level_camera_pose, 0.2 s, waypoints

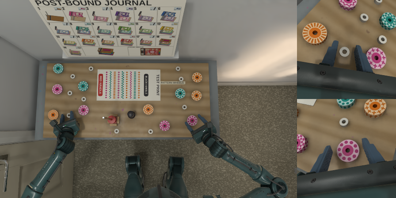R 236 1135 37, -36 69 62, 87 1 50, 67. L -409 1136 64, -25 69 68, 94 0 34, 37. Base. Camera 1185, 1 99 13, 100 -1 0
R559784259464569562587501550067 L398784266475569568594500534037 B500500500

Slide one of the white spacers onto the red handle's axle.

R559785259464569562587501549067 L398785266475569568594500535037 B501500500
